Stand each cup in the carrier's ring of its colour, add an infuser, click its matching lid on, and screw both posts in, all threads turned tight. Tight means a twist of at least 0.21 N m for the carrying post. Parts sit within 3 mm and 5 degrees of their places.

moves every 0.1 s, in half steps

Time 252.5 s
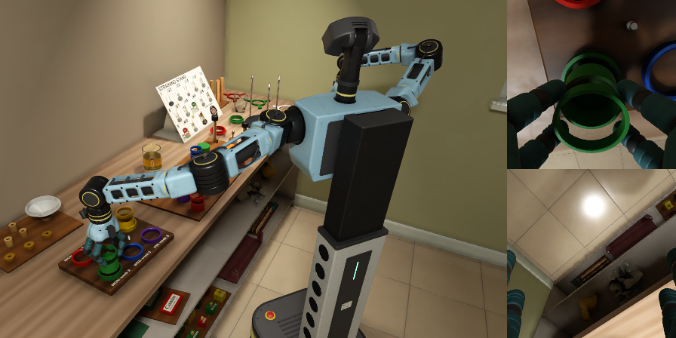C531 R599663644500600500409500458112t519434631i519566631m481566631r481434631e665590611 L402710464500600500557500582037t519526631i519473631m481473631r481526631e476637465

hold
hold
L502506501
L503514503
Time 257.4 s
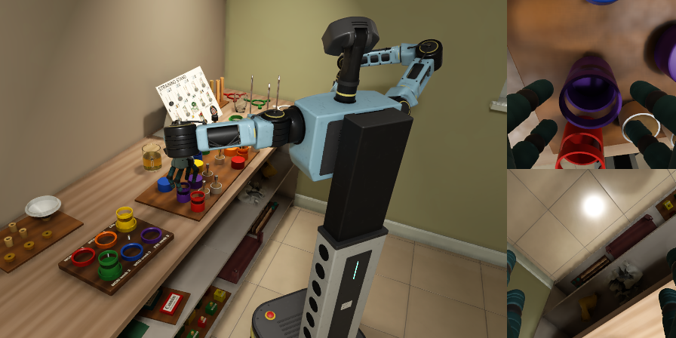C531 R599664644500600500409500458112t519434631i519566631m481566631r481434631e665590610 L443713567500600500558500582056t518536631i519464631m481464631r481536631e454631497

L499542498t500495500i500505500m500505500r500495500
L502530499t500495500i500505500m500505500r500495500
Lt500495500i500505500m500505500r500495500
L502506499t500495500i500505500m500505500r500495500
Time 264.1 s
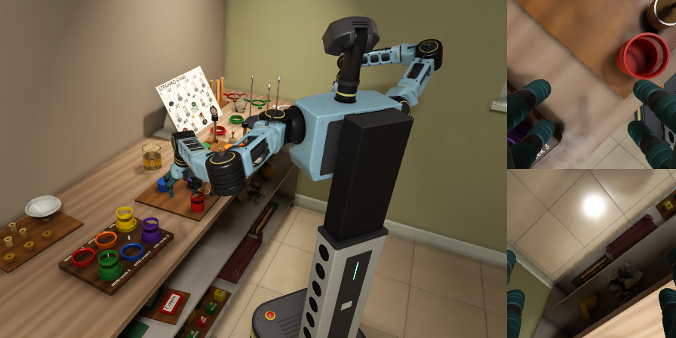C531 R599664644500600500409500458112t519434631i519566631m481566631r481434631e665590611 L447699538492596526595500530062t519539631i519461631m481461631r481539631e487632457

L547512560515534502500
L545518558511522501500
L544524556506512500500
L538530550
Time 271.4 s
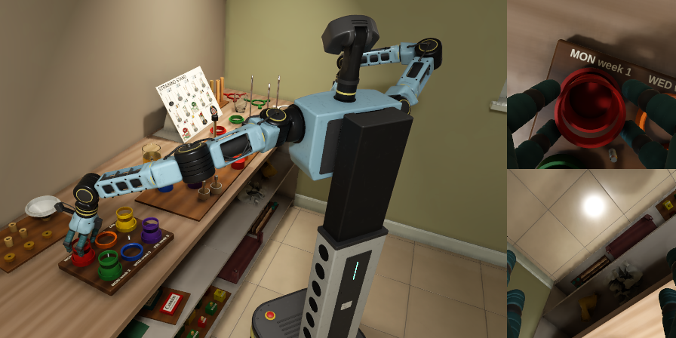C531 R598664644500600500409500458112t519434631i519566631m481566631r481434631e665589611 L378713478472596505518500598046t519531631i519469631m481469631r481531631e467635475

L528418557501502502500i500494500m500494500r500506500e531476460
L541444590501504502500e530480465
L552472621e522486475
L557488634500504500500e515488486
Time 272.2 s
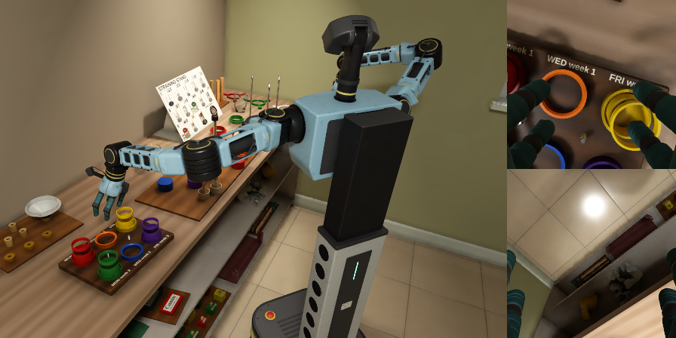C531 R598663644500600500409500458112t519434631i519566631m481566631r481434631e665589611 L391701511471596505520501598062t518539631i519461631m481461631r481539631e471630469

L563500640502506499500
L563500640
L563498640502504499500
L563498640502504501500
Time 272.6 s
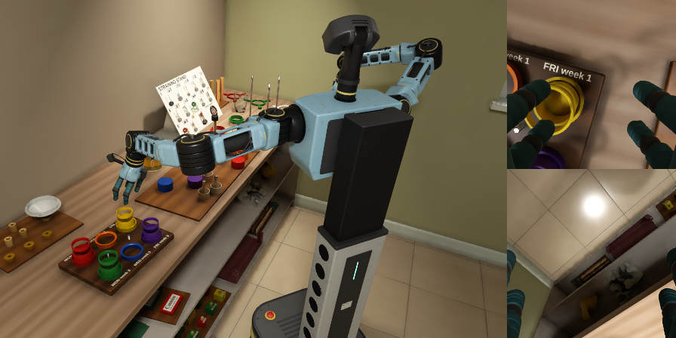C531 R598664644500600500409500458112t519434631i519566631m481566631r481434631e665589611 L401701533471596506523501597062t518539631i519461631m481461631r481539631e466629475

L563498638501504502500
L563498638501506502500
L561498641
L561498639502504499500
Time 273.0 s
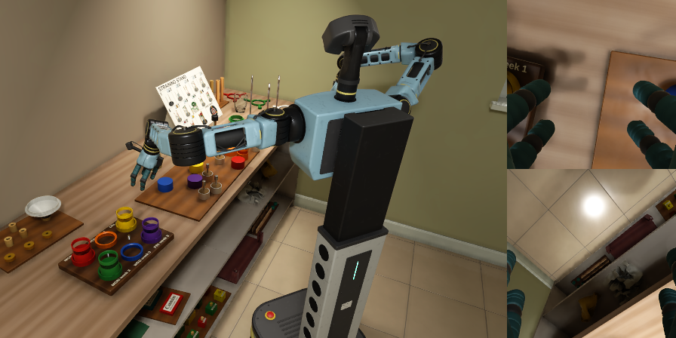C531 R599664644500600500409500458112t519434631i519566631m481566631r481434631e665589611 L410701555470595507525501597062t518539631i519461631m481461631r481539631e459628485

L561498641502504499500
L563498638502504499500
L563498638502506501500
L563498638e475498619
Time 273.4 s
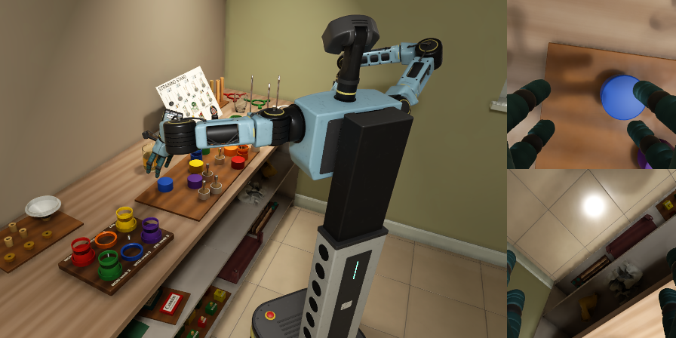C531 R599664644500600500409500458112t519434631i519566631m481566631r481434631e665589611 L419701577470595508527501596062t518539631i519461631m481461631r481539631e453629501

L561498639502504501500e484496625
L561498639501504502500e493494633
L561498639501504502500
L561498639501506502500
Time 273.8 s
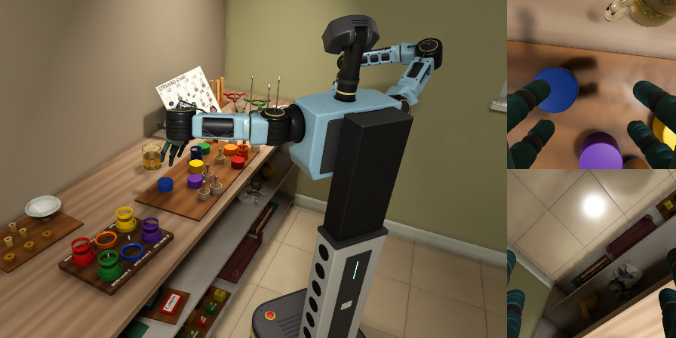C531 R599664644500600500409500458112t519434631i519566631m481566631r481434631e665590611 L427701597470595508529501596062t518539631i519461631m481461631r481539631e451628521

L563498638
L563500638502504501500
L563504638502504501500
L562510636502504501500
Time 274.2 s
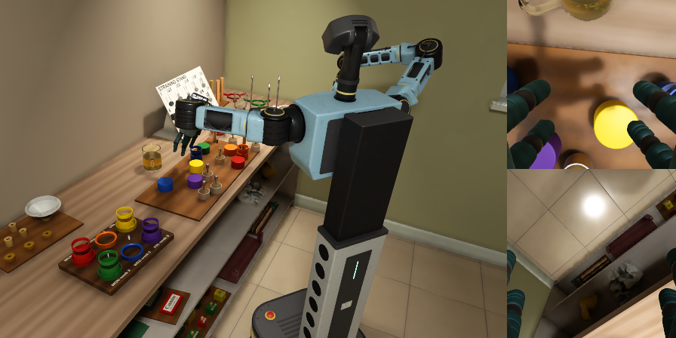C531 R599664644500600500409500458112t519434631i519566631m481566631r481434631e665590611 L436701619470595509531501595062t518539631i519461631m481461631r481539631e455630542

L558524629502506501500
L553534618
L540542586502504501500
L525540553
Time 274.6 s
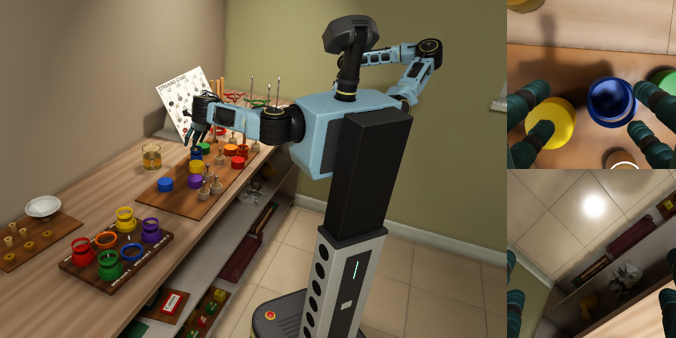C531 R599664644500600500409500458112t519434631i519566631m481566631r481434631e665590611 L445706641470595510533501594062t518539631i519461631m481461631r481539631e466634561

L511530524
L502516508502502501500
hold
hold
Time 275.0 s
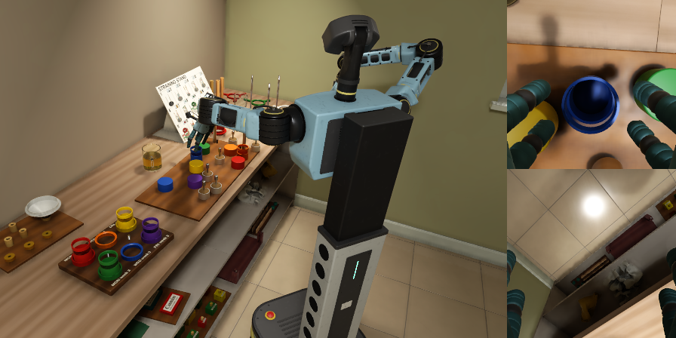C531 R599664644500600500409500458112t519434631i519566631m481566631r481434631e665590611 L447710644470595511534500594062t518539631i519461631m481461631r481539631e470637565

hold
hold
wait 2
L498498494
hold
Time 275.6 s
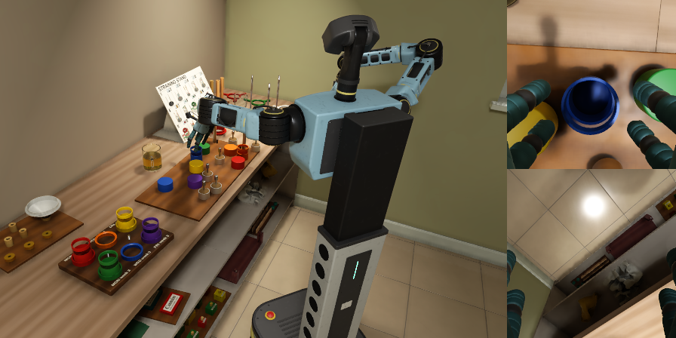C531 R599664644500600500409500458112t519434631i519566631m481566631r481434631e665590611 L446710644469595511534500594062t518539631i519461631m481461631r481539631e470637565

hold
hold
hold
L501518496t500495500i500505500m500505500r500495500
L503538495
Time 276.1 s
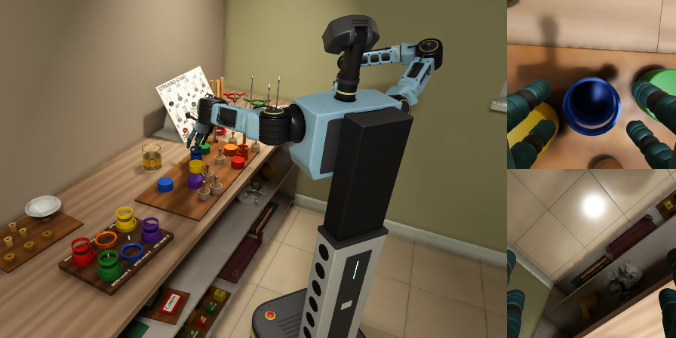C531 R599664644500600500409500458112t519434631i519566631m481566631r481434631e665590611 L446711644469595511534500594058t518537631i519463631m481463631r481537631e470637564

L503552495t500495500i500505500m500505500r500495500
L503550497t500495500i500505500m500505500r500495500
L501536498t500495500i500505500m500505500r500495500
L501520498t500495500i500505500m500505500r500495500
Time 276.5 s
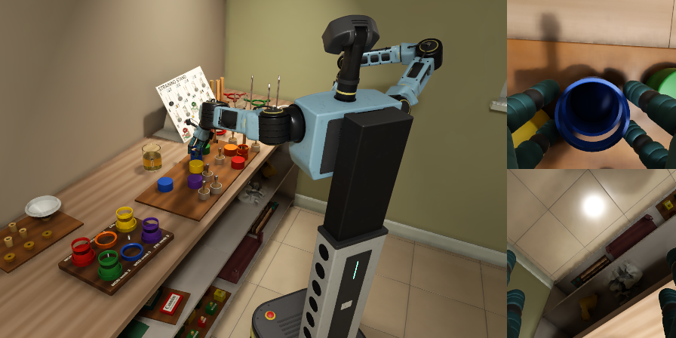C531 R599664644500600500409500458112t519434631i519566631m481566631r481434631e665590611 L446718644469595511534500594046t518531631i519469631m481469631r481531631e472641566

Lt500495500i500505500m500505500r500495500
L501500496t500495500i500505500m500505500r500495500
L501484496t501500500i500505500m500505500r500495500
L500466492t500498499i500504499m500504499
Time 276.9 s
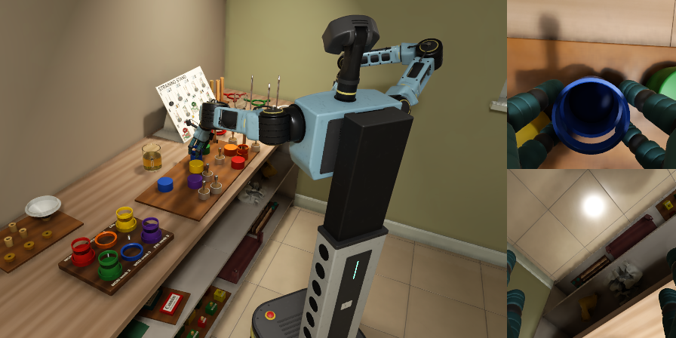C531 R599664644500600500409500458112t519434631i519566631m481566631r481434631e665590611 L447718644469595511534500594041t519529631i519472631m481472631r481528631e472641566

L497432480500496500500t500492498i500511497m500511497r500489497
L492406463500490500500t500487497i500518495m500518495r500481495
L486394433499482498500t500487497i500519495m500519495r500480494
L480400404499476498500
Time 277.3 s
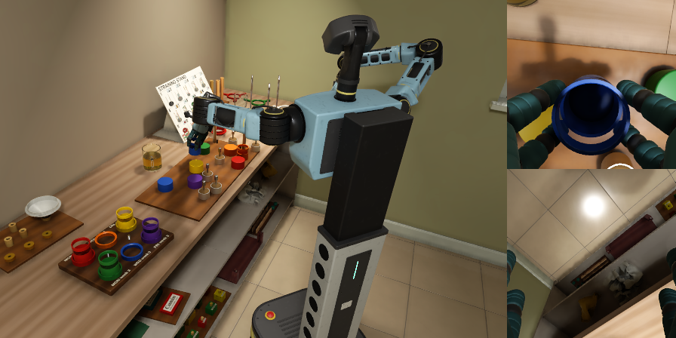C531 R599664644500600500409500458112t519434631i519566631m481566631r481434631e665590611 L445705638469595510529500596037t519526630i519473631m481473631r481526631e466634560

L474420376499474498500m500519494e430448397
L470442361499472498500
L469466351499472498500
L468482347498472499500
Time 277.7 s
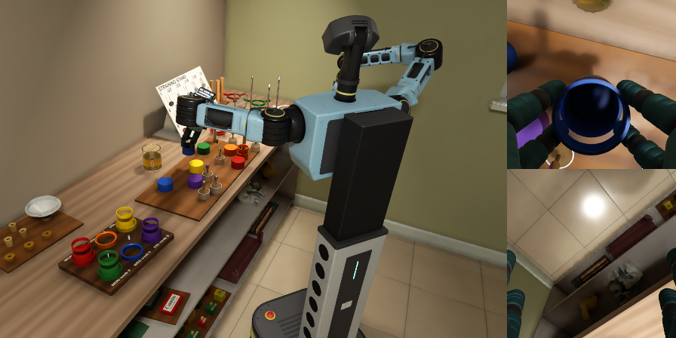C531 R599664644500600500409500458112t519434631i519566631m481566631r481434631e665590611 L441696617468595506515499599037t519526630i519473631m481473631r481526631e455627542

L468492345498472499500
L468496345498472499500
L468498345498472499500
L468500345498470499500
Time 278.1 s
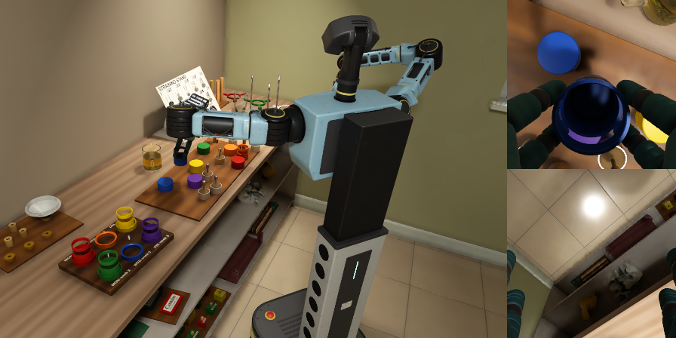C531 R599664644500600500409500458112t519434631i519566631m481566631r481434631e665590611 L436695594468595501501499600037t519526630i519473631m481473631r481526631e451627521

L468500345499470498500
L468500345499470498500
L468498345499472498500
L468498345498472499500
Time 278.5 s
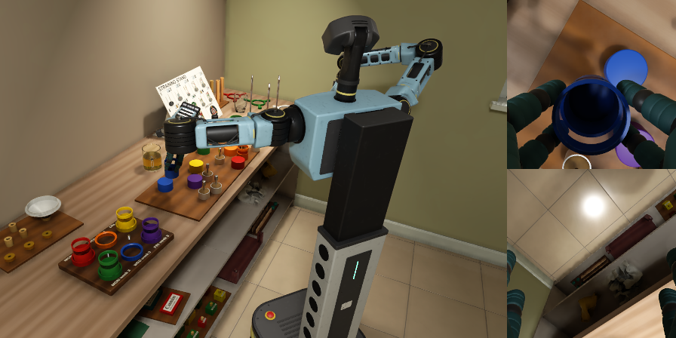C531 R599664644500600500409500458112t519434631i519566631m481566631r481434631e665590611 L431696570469595497485499599037t519526630i519473631m481473631r481526631e453628499

L468498345498472499500
L470500344498472499500
L470500344499472498500e569510388
L468498345499472498500e573512397
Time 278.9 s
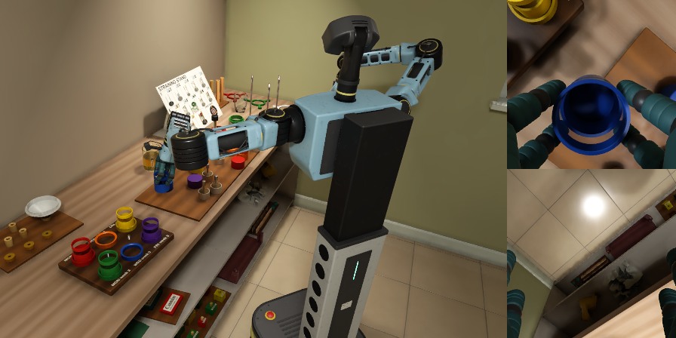C531 R599664644500600500409500458112t519434631i519566631m481566631r481434631e665590611 L426696546471595492471499596037t519526630i519473631m481473631r481526631e462629480

L468498347499472498500
L468500347498472499500
L470500346498472499500
L468498347498472501500e574504438
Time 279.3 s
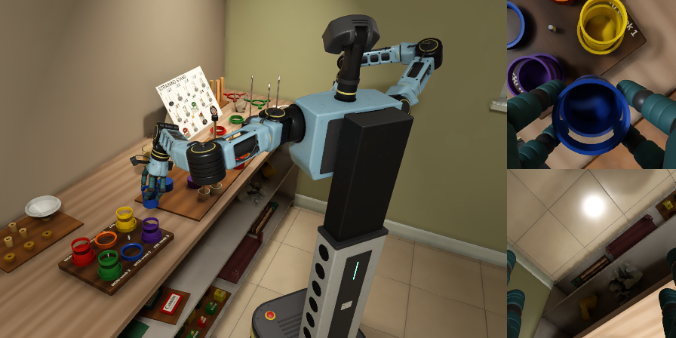C531 R599664644500600500409500458112t519434631i519566631m481566631r481434631e665589611 L421696525473596488458500591037t519526630i519473631m481473631r481526631e474630466

L470498346500472500500
L468498347500472500500
L470500346500472500500e560498463
L470510355500472500500e548500472
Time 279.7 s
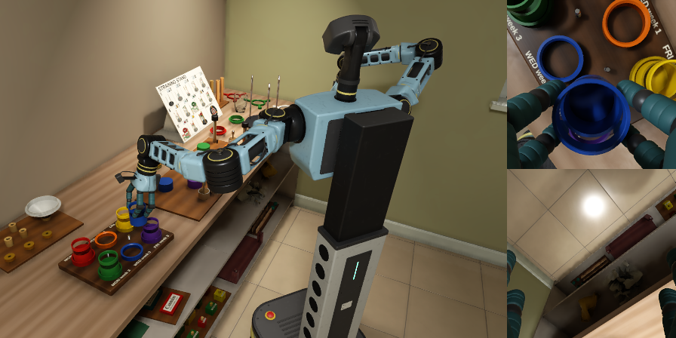C531 R599664644500600500409500458112t519434631i519566631m481566631r481434631e665589611 L416696498476596484444500583037t519526630i519473631m481473631r481526631e485630458

L478542384498472501500e525510487
L484574419498472501500e506520498
L492582457498476501500e491522507
L497572482500480500500e482516511
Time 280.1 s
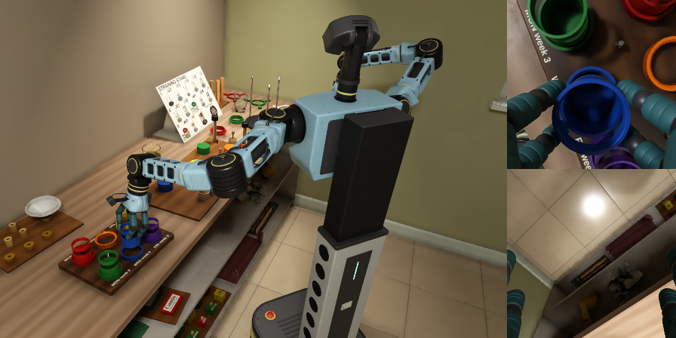C531 R599663644500600500409500458112t519434631i519566631m481566631r481434631e665590611 L413706485479596481432500574037t519526630i519473631m481473631r481526631e488633457

L501544496
hold
L504506499t499491498i501516496m501515496r501484495
Lt499493498i501513497m501512497r501487496
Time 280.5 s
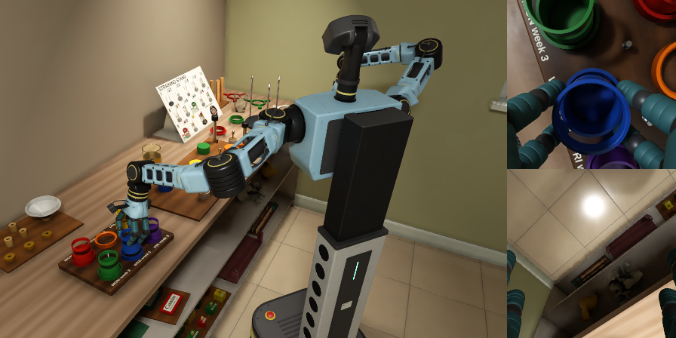C531 R599664644500600500409500458112t519434631i519566631m481566631r481434631e665590611 L413710485480596480430500571037t519526630i519473631m481473631r481526631e487634458

Li501513497m501512497r501487496
Li501513497m501513497r501487496
Li501513497m501513497r501487497
Li501513497m501513497r501487497
L502498501
Li501513497m501513497r501487497
Li501513497m501513497r501487497
Li501513497m501513497r501487497
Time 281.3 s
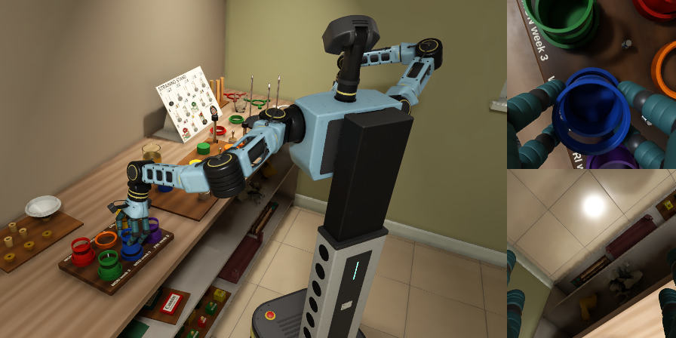C531 R599664644500600500409500458112t519434631i519566631m481566631r481434631e665590611 L413710485480596480430500571038t518527630i519473631m481473631r481527631e486634458

Li501513497m501513497r501487497
Li501513497m501513497r501487497
Li501513497m501513497r501487497
Lt500492499i501513497m501513497r501487497
L502502501i501513497m501513497r501487497
L502510501i501512497m501513497r501487497
L502518499i501513497m501513497r501486496
